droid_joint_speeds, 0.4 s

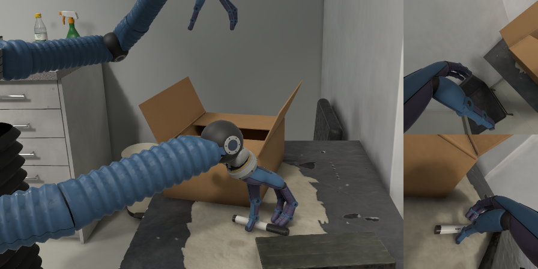R joints 78 38 -64 80 -115 62 -170, 935 -219 15, 0 0 -100, 88 47 0, 51, tips 15 9 144, 23 74 142, 6 75 142, -10 76 138. L joints 90 56 -43 98 67 -99 30, 767 438 373, 0 0 -100, -100 0 0, 116, tips 15 27 139, 23 -111 142, 6 -111 142, -10 -112 137. Torso joints 236. Camera 938 -1193 556, -13 94 -32, 99 12 -4

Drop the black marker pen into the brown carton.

[0.00, 0.00, 0.00, 0.00, 0.00, 0.00, 0.00, 0.70, 0.000, 0.019, 0.001, 0.000, -0.016, 0.000, 0.000, -0.016, 0.000, 0.000, -0.016, 0.000, 0.00, 0.00, 0.00, 0.00, 0.00, 0.00, 0.00, 0.00, 0.000, 0.000, 0.000, 0.000, 0.000, 0.000, 0.000, 0.000, 0.000, 0.000, 0.000, 0.000, 0.000]
